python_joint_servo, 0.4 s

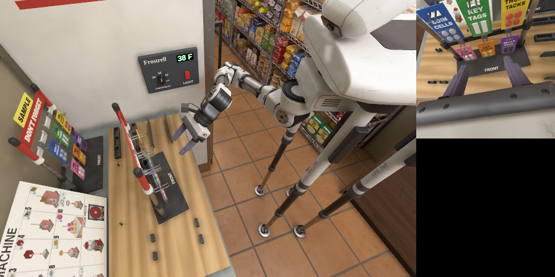R joints 54 87 -68 140 64 -77 55, 673 160 1111, 65 40 -64, 52 -85 0, 66. Torso joints 668. Base. Camera 529 583 1683, 5 -62 -78, -100 -6 -1
arm.servo_j([0.936, 1.519, -1.184, 2.439, 1.125, -1.343, 0.958])
arm.gripper.move(0.066)
torso.move(0.668)
base.move(0.000, 0.000, 0.000)

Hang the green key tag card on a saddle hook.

finish()
